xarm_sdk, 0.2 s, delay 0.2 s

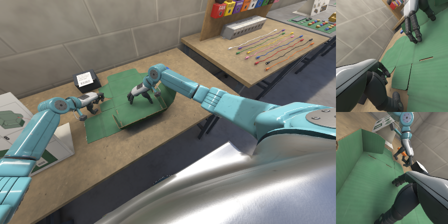R 585 -90 14, 2 2 -100, 46 88 3, 96, tips 15 -13 122, 22 106 124, 4 110 125. L 673 126 11, 20 -10 -97, -69 70 -21, 30, tips 16 -16 107, 16 -77 107, 6 -44 74. Base. Head -28 56. Camera 148 -34 522, 49 -26 -83, -47 -88 0
right.set_servo_cartesian([585.4, -89.8, 14.4, 178.4, 0.6, 152.3])
right.set_gripper_position(850)
right.move_thumb(15.3, -12.6, 122.4)
right.move_index(21.7, 106.2, 124.0)
right.move_middle(3.9, 109.7, 124.7)
left.set_servo_cartesian([672.9, 125.7, 11.1, -167.7, 4.1, -134.5])
left.set_gripper_position(264)
left.move_thumb(15.8, -15.7, 107.0)
left.move_index(16.0, -77.5, 107.3)
left.move_middle(6.1, -43.6, 74.3)
base.move(0.0, 0.0, 0.0)
head.move(-28.0, 56.1)

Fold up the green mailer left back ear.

right.set_servo_cartesian([582.1, -90.2, 1.9, 180.1, -0.1, 152.3])
right.set_gripper_position(791)
right.move_thumb(18.3, -7.1, 122.9)
right.move_index(21.8, 106.8, 123.7)
right.move_middle(4.1, 101.3, 126.7)
left.set_servo_cartesian([674.3, 118.7, 0.2, -167.7, 4.3, -134.5])
left.set_gripper_position(265)
left.move_thumb(15.9, -16.0, 106.5)
left.move_index(16.4, -78.0, 106.9)
left.move_middle(6.1, -43.6, 74.4)
